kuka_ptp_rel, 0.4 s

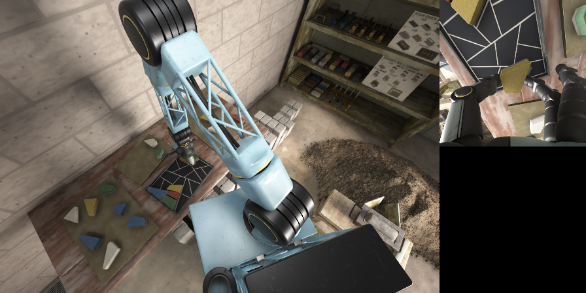R joints -26 47 -2 127 9 3 1, 521 201 105, 5 1 -100, 97 25 5, 41, tips 0 -33 176, 30 94 176, 0 31 178, -30 97 176. Torso joints 747. Base. Camera 5 182 1023, 49 -16 -85, -32 -95 0

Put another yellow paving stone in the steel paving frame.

PTP_REL {A1 -7.35, A2 0.87, A3 2.09, A4 3.23, A5 -7.73, A6 -4.50, A7 -7.52}
GRIP(25.6)
